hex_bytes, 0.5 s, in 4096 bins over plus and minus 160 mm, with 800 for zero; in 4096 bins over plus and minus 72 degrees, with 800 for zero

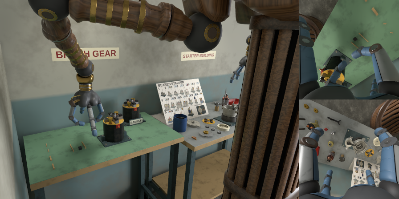R 701 313 1468, 0 100 0, -99 0 -16, 195, tips 0 -110 179, 109 0 179, 0 109 179, -109 0 179. L -293 443 940, -1 100 -1, -88 -2 -47, 28, tips 0 24 163, 144 0 160, 0 -24 163, -146 0 157. Base. Camera 1373, 1 31 95, 100 -3 0

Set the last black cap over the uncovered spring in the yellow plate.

8008057FE8008008000008008008008008008008008008008008008007D6A03AE681A7F7820DB1800800800800800800800800800800800800800800800
